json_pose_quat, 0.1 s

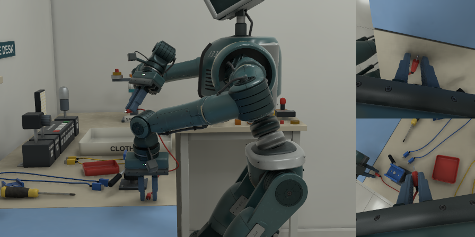R 376 98 216, 49 41 -77, 63 -78 -2, 11. L 321 338 14, -1 -20 -98, 100 -4 0, 21. Base. Camera 258 1646 466, -2 -98 -18, -100 2 -2
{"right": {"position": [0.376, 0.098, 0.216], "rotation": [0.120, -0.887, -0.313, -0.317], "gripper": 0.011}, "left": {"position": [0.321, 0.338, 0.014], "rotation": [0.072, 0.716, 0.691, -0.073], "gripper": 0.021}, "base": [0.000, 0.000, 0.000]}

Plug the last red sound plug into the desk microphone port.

{"right": {"position": [0.377, 0.098, 0.215], "gripper": 0.000}, "left": {"position": [0.322, 0.337, 0.012], "rotation": [0.073, 0.716, 0.691, -0.074]}}
